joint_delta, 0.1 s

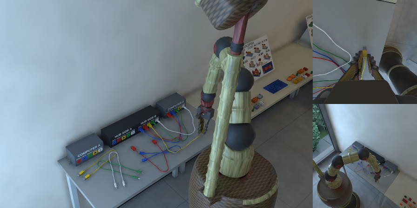R joints 29 31 41 90 0 17 43, 480 -253 58, 1 -1 -100, -95 -30 -1, 14. Torso joints 344. Base. Camera -592 879 1423, 65 -46 -61, -57 -82 3

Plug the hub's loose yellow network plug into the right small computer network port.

R505500485489503527397494 B500500500
